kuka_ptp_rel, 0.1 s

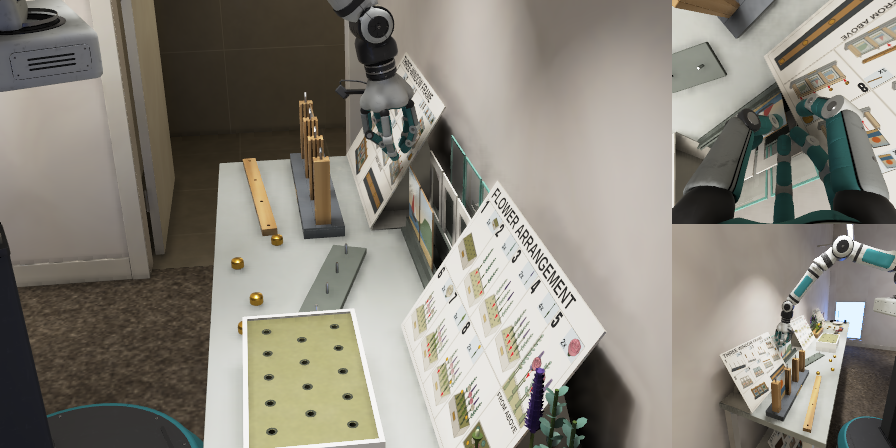R joints 12 60 81 -4 27 11, 707 -147 192, 19 -7 -98, 92 -34 20, 16, tips 0 -16 146, 35 -11 147, 9 13 147, -10 13 147, -35 -11 147. Torso joints 882. Base. Camera -77 -1439 784, 40 80 -45, 89 -46 -2

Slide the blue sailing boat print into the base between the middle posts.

PTP_REL {A1 1.53, A2 1.29, A3 -1.88, A4 0.72, A5 0.54, A6 -2.14}
GRIP(15.9)
